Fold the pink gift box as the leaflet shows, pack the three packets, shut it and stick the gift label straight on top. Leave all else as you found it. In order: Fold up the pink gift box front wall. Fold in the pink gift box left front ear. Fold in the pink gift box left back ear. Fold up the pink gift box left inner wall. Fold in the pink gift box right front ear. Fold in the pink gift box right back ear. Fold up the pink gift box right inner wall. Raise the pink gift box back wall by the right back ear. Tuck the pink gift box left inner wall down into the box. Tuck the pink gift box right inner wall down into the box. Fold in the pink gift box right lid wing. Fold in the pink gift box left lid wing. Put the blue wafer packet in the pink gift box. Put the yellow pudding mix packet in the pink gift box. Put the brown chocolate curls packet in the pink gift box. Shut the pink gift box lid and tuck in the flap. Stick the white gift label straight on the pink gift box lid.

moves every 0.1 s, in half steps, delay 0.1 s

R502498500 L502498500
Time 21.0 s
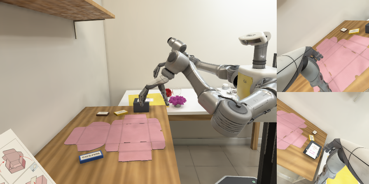C514 R543563596500600500401500514104t509490633i525612635m507613635r489613631e609548661 L516573481500600500599500486104t509510633i525388635m507387635r489387631e575565406

R502496500 L502494500
R502488500e498492498 L502488500e498492502
R504476500e498480498 L502476500e498480502
R504466500e498470498 L504466500e498470502
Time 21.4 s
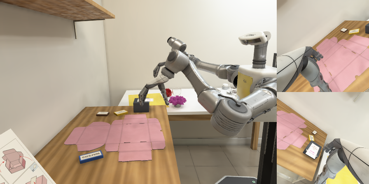C514 R542561596500600500401500514104t509490633i525612635m507613635r489613631e609547661 L516572481500600500599500486104t509510633i525388635m507387635r489387631e575564406

R504458500e496464498 L504458500e496464504
R502450500e496458496 L502450500e496458504
R502452500e496460496 L502452500e496460504
R502462500e496466498 L502462500e498466502
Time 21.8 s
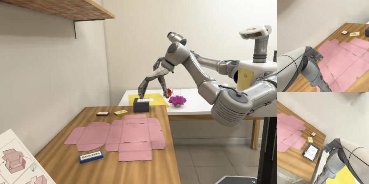C514 R543552596500600500401500514104t509490633i525612635m507613635r489613631e609539660 L516562481500600500599500486104t509510633i525388635m507387635r489387631e575556406

R502460500e496464498 L502460500e498464502
R502456500e498458498 L502456500e498458502
R504458500e498460498 L504458500e498462502
R504458500e498462498 L504458500e498462502
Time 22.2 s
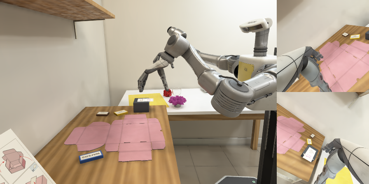C514 R542544596500600500401500514104t509490633i525612635m507613635r489613631e608530660 L516555481500600500599500486104t509510633i525388635m507387635r489387631e575547406

R502462500e498466498 L502462500e498466504
R502466500e498470498 L502466500e498470504
R502468500e496472498 L502468500e498472502
R502462500e496466498 L502462500e498466502
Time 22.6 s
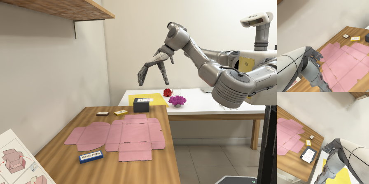C514 R543536596500600500401500514104t509490633i525612635m507613635r489613631e609522660 L516546481500600500599500486104t509510633i525388635m507387635r489387631e575540406

R502456500e498460498 L504456500e498460504
R504460500e498464498 L504460500e498464502
R504464500e498468498 L502464500e498468504
R502466500e496470498 L502464500e496468504
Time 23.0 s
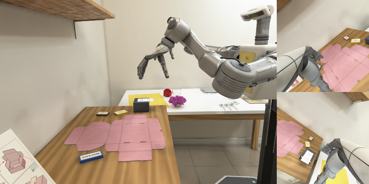C514 R543528596500600500401500514104t509490633i525612635m507613635r489613631e609514660 L516539481500600500599500486104t509510633i525388635m507387635r489387631e575531406

R502462500e496464498 L502460500e498464502
R502454500e498458498 L502454500e498458502
R504460500e498464498 L504462500e498464502
R504466500e496470498 L504466500e498470502
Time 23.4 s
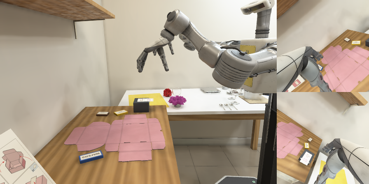C514 R543519596500600500401500514104t509490633i525612635m507613635r489613631e609506660 L516530481500600500599500486104t509510633i525388635m507387635r489387631e575523406

R502460500e496464498 L502460500e496464504
R502454500e498458498 L502454500e496458504
R502460500e498464498 L504460500e498464502
R504472500e498472500 L504470500e498472502
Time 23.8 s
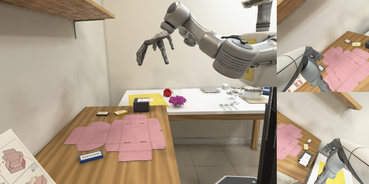C514 R543511596500600500401500514104t509490633i525612635m507613635r489613631e609498660 L516522481500600500599500486104t509510633i525388635m507387635r489387631e575515406

R502482500e498480500 L502482500e500480502
R502492500
L502498500
hold
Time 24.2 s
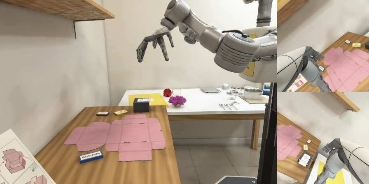C514 R543509596500600500401500514104t509490633i525612635m507613635r489613631e609493661 L516519481500600500599500486104t509510633i525388635m507387635r489387631e576511406

hold
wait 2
L502498500500502502500
L498502504498506504500
L493504507497512508500
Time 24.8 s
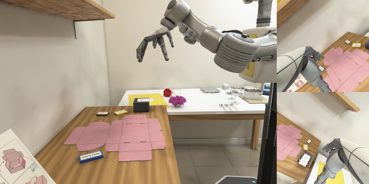C514 R543508596500600500401500514104t509490633i525612635m507613635r489613631e609493661 L516519481500600500599500486104t509510633i525388635m507387635r489387631e576511406

L489508509495518512500
L487512513493522517500e500526502
L483514516490528521500e499536506
L482514520486534527500e502536502
